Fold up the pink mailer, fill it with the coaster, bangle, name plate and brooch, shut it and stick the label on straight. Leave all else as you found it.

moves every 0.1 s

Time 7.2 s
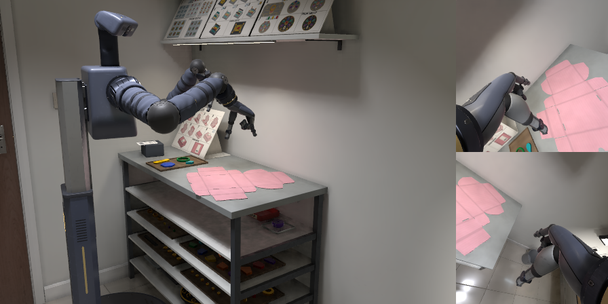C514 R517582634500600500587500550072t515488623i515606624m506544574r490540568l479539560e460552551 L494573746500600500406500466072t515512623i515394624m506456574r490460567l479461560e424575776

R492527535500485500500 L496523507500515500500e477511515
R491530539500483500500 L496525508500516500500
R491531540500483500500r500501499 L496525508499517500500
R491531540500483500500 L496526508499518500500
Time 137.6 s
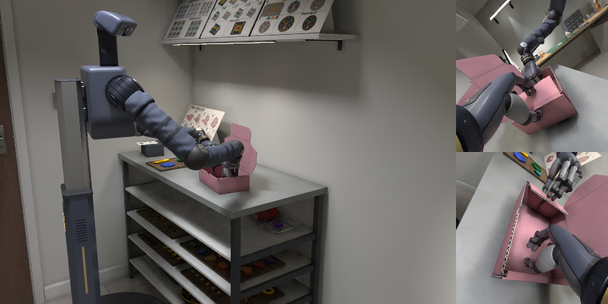C514 R503653702501600500479500598021t515529625i523565626m506564625r490540566l479539559e478596608 L485637738527584453460554574041t516483625i523427625m506427625r490460565l479461558e389600779

L505504495508500505500t500492499i500503500m500503500r500499498
L504505497509500505500t500493499m500503500l500500499
L503505498510500505500t500494499i500503499m500503500r500500499
Rt499505499 L503506499510500506500t500494500i500503500m500503500r500500499l500500499
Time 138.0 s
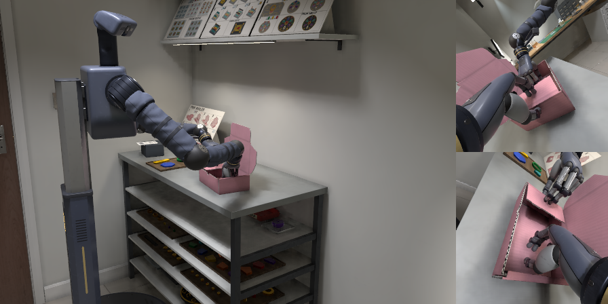C514 R503653702500600500479500598021t514528624i523565626m506564625r490540566l479539559e478596608 L486638737520592465456540580032t516477624i523430625m506429625r490459563l479460557e391597782

Rt499506499i500499499 L503506498510500506500m500503500r500500498
L503507498512500506500t500496500i500502500
L503508498513500507500t500495499i500503499m500504499l500500499
Ri501500500 L503509498513500507500t500494499i500503499
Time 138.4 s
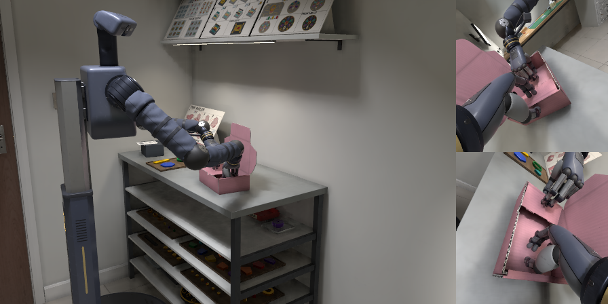C514 R504653701501600500479500598019t515530624i523564625m506564625r490540566l479539559e478596608 L486641737510598483453520586028t516475624i523433625m506432624r490459561l478460556e396593784

L503509499511500507500t500495499m500503500
Rt499504500i500501501 L502508500507500504500i500501500r500499499l501500499
hold
L502505501500500501500r500499498l500499499
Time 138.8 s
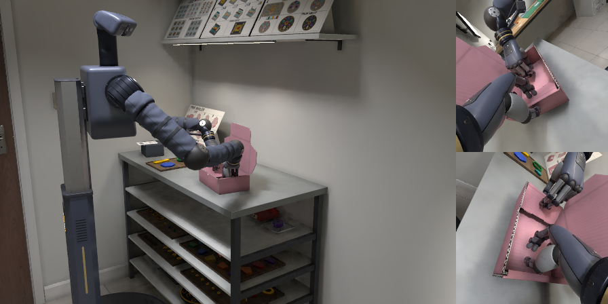C514 R503653701501600500479501598018t514530624i524563625m506564625r490540566l479539559e478596608 L486642737506599491452511587025t516474624i523434624m506434624r490459561l479460555e399591784

Ll500499498
Rt500503500 L502505500500500501500t500498500i500499501m500500501
Ri500502501 L502508499505500504500t500499500
L503511499511501507500t499500500i500499500m500499500r500500501l500501501
